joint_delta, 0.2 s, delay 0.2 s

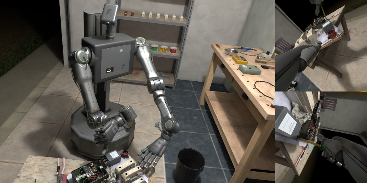R joints 31 4 103 -74 -111 -19, 551 -443 160, -56 -69 -46, 76 -65 5, 0, tips 78 113 94, 26 52 83, 6 53 72, -16 53 64, -35 51 54. L joints 73 -10 11 48 -61 -75, 749 -156 -3, 2 -7 -100, -10 99 -7, 35, tips 66 -123 88, 32 -170 115, 5 -183 121, -21 -172 116, -48 -146 102. Torso joints 412. Camera 1314 -894 1015, -61 60 -51, 65 75 10

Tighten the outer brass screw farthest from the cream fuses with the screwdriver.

R479495535534557452500t498501501i501500495m500502496r500501497l500501500 L507497487479500514485t500500500i500500500m499512512r500500500l500501501
